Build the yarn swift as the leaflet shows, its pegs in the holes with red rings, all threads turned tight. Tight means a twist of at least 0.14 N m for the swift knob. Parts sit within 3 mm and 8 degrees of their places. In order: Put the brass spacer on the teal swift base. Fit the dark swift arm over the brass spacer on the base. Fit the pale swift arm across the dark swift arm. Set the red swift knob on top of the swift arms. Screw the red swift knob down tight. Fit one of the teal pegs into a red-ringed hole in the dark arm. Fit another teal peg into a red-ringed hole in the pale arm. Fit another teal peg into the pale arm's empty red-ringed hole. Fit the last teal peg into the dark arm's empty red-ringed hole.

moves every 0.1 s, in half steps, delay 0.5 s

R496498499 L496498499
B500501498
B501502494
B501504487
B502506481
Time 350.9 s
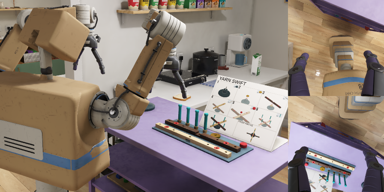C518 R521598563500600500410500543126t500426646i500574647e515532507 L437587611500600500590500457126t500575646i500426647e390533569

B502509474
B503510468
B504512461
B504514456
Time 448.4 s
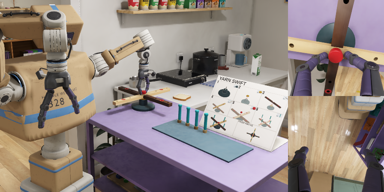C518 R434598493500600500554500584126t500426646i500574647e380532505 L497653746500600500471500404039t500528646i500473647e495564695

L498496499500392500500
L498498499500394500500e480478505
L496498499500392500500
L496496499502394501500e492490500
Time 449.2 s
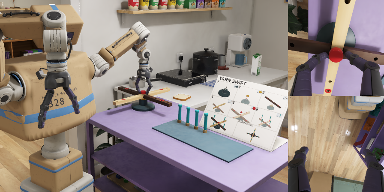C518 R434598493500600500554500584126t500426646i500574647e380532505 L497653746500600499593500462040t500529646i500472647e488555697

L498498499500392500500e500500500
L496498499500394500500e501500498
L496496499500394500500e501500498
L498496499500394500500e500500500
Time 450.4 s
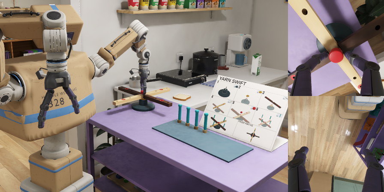C518 R434598493500600500554500584126t500426646i500574647e380532505 L497653746500600500452500588040t500529646i500472647e487554697

hold
Lt500496500i500505500
hold
Lt500496500i500505500
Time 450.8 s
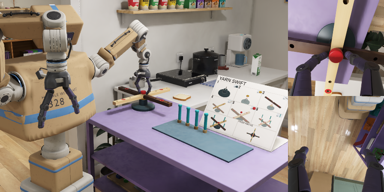C518 R434598492500600500554500584126t500426646i500574647e380532505 L497653746500600500412500548040t500529646i500472647e488554697

Lt500496500i500505500
Lt500496501i500500499
Lt500497499i500506498
Lt500490496i500517494
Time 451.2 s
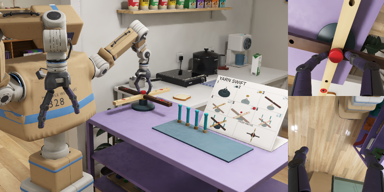C518 R434598492500600500554500584126t500426646i500574647e380532505 L497653746500600500412500547034t500526646i500475647e488554697

Lt500484493i500527489
L498496499501524498500t500482493i500529488
L496496499501566498500t500482493
L496496501500594500500
L498496501500604500500
L498496499500606500500
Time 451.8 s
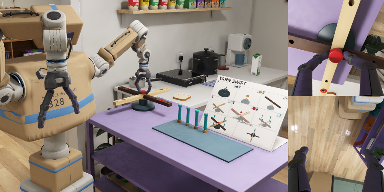C518 R434598493500600500554500584126t500426646i500574647e380532505 L497653746500600500412500547029t500523645i500478646e488554697

L498496499500606500500
L498496499500606500500
L498496499500606500500
L498496499500608500500
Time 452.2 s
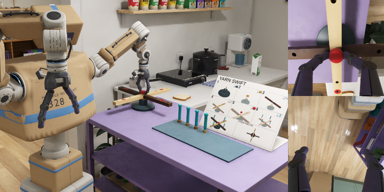C518 R434598492500600500554500584126t500426646i500574647e380532505 L497653746500600500446500584027t500523645i500479646e491558696

L498496499500608500500
L498496499501608498500e506510500
L497496497501608498500
L497496497500608500500e498496499
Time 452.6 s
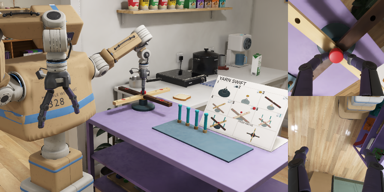C518 R434598493500600500554500584126t500426646i500574647e380532505 L497653746500600500521500598027t500523645i500479646e494562695

L499496498499608502500
L497494497498608499500e498498501
L497496497498608499500e497498503
L497496497500606500500e500500500
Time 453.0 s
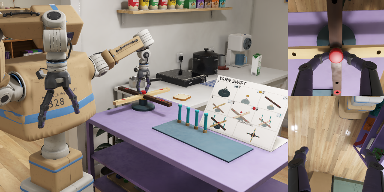C518 R434598493500600500554500584126t500426646i500574647e380532505 L497653747500600500584500554027t500523645i500479646e496565695

L497494497500608500500e501498498
L497494497500608500500e500500500
L497496497500608500500e498496499
L495494496500608500500
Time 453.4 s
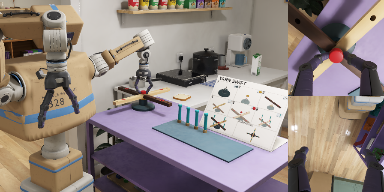C518 R434598493500600500554500584126t500426646i500574647e380532505 L497653747500600500598500479027t500523645i500479646e496565695

L495494496500606500500e499500502
L494496498500606500500e498498501
L494494498500608500500e499500502
L494494498500600500500
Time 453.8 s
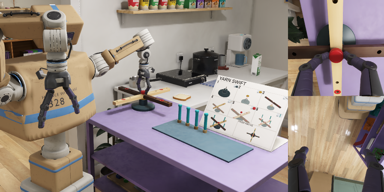C518 R434598493500600500554500584126t500426646i500574647e380532505 L497653747500600500545500411027t500523645i500479646e496565695

L494496498499586502500
L494494498499570502500e502506501
L494494498500552500500e495494503
L496494499498534499500
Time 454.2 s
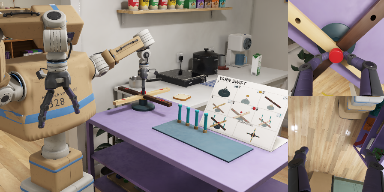C518 R434598492500600500555500584126t500426646i500574647e379532505 L497653746501600500469501405027t500522645i500479646e496565695

L497496497500516500500
L499496496500506500500
hold
hold
